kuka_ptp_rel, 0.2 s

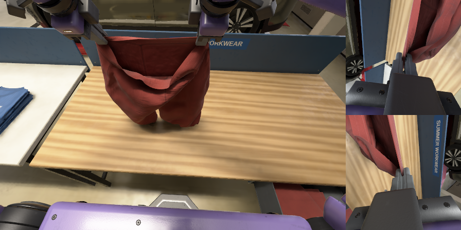R joints 137 29 83 97 -47 -103 8, 509 -54 1288, 58 4 -81, 82 1 58, 4. L joints 166 48 47 107 -41 -84 -20, 513 225 1284, 59 -5 -81, -81 -1 -59, 8. Torso joints 765. Base. Head 3 54. Camera 123 4 1471, 58 3 -81, 5 -100 0

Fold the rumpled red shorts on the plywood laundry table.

R: GRIP(1.4)
L: GRIP(4.2)
